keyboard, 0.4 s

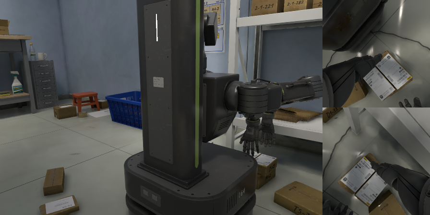R 500 454 1172, -50 69 -52, 48 72 50, 31, tips 58 74 72, 27 113 89, 5 121 93, -18 114 89, -39 96 77. L 454 453 1142, 52 69 50, 51 -72 47, 31, tips 58 -73 73, 27 -113 89, 5 -121 93, -18 -114 89, -39 -96 79. Base. Camera 673, -1 22 97, 100 3 0

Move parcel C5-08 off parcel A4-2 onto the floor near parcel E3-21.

R> x1 B 2 -32 1.2
